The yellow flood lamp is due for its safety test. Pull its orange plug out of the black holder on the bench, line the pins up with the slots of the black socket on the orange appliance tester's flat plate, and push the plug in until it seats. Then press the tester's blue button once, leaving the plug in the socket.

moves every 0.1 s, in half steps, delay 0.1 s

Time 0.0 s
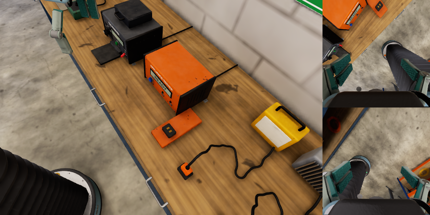C559 R455620145500600500482500402120e404582172 L454574343500600500482500402120e395506349

hold
R500502500 L500502500
R500508500e500508500 L500508500e500508500
R500518500e500520500 L500518500e500520500
R500528500e500532500 L500528500e498530499
R500536500e500538500 L500536500e498538499
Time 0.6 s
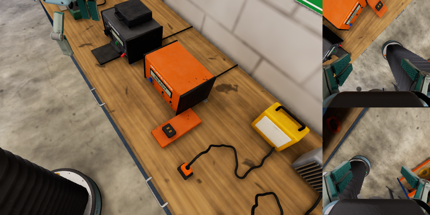C559 R455622145500600500482500402120e404583172 L454576343500600500482500402120e396508349

R500544500e500544500 L500544500e499542502
R500552500e498548499 L498552499e501546503
R500550500e500548500 L498552499e501546503
R499548502e500548500 L500548500e499546502
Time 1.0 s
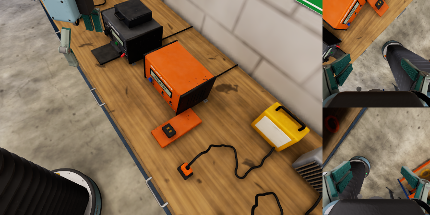C559 R455631145500600500482500402120e404592172 L454586343500600500482500402120e396516350

R500542500e500544500 L500542500e500544500
R500542500e500544500 L500542500e500544500
R498544499e500544500 L497544501e500544500
R500542500e500544500 L499540502e500542500
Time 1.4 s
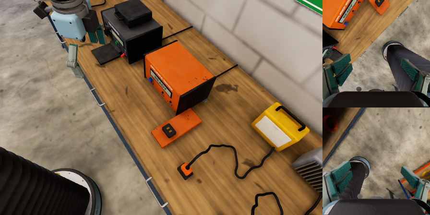C559 R455641145500600500482500402120e404602172 L454595343500600500482500402120e396526350

R500538500e500540500 L500538500e498540499
R500540500e500542500 L500542500e500542500
R500542500e500542500 L498542499e500542500
R498542499e500544500 L498540499e500542500
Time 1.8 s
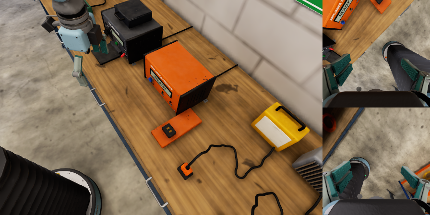C559 R455650145500600500482500402120e404610172 L454604343500600500482500402120e396535350

R500540500e500542500 L500540500e500542500
R500542500e500544500 L500542500e500544500
R500544500e500544500 L500544500e500546500
R500544500e500544500 L500544500e500544500
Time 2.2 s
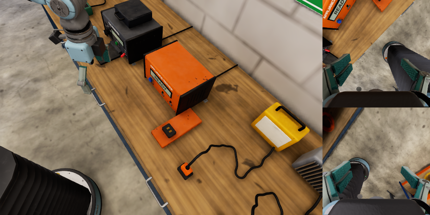C559 R455659145500600500482500402120e404619172 L454613343500600500482500402120e396544350

R500544500e500544500 L500544500e500542500
R500542500e500544500 L500544500e500542500
R500542500e500544500 L500542500e500544500
R500542500e500544500 L500542500e500544500
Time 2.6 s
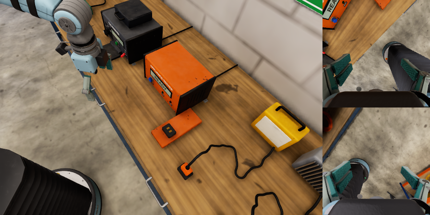C559 R455668145500600500482500402120e404628172 L454622343500600500482500402120e396553350

R498544499e500546500 L498544499e500544500
R500542500e500544500 L498542499e500544500
R500546500e500546500 L500544500e500546500
R499542502e500544500 L500542500e500544500
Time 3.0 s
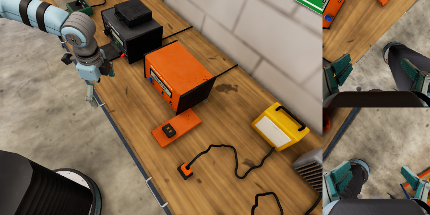C559 R455677145500600500482500402120e404637172 L454631343500600500482500402120e396562350

R500534500e500540500 L500536500e498540499
R500526500e503532499 L499526502e499534497
R498516499e500520500 L500516500e499522497
hold
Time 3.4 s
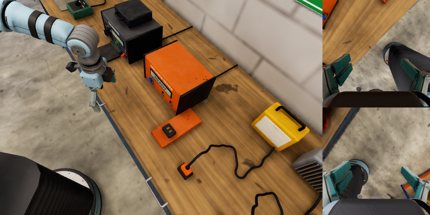C559 R455684145500600500482500402120e405646172 L454638343500600500482500402120e395570349

hold
L500502500500500500496
L503504499497498492500
L506506496493498484493
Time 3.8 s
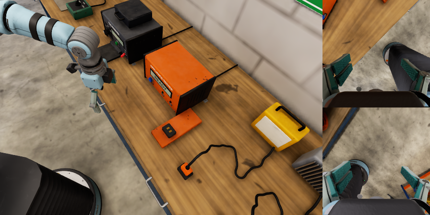C559 R455685145500600500482500402120e405646172 L454639343500600500482500402120e395571349

L507508492490496477500
L508510490486496471496
L510510487481496467500
L511512483478498468496
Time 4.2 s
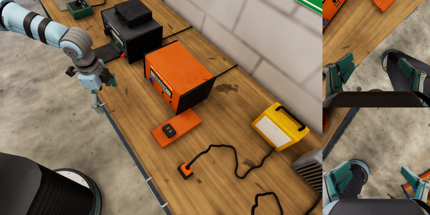C559 R455685145500600500482500402120e405646172 L456641342515599494484496401108e389573356

L512514481478502470500
L513514477476504469497
L515516474476506469500
L518518471475506471496
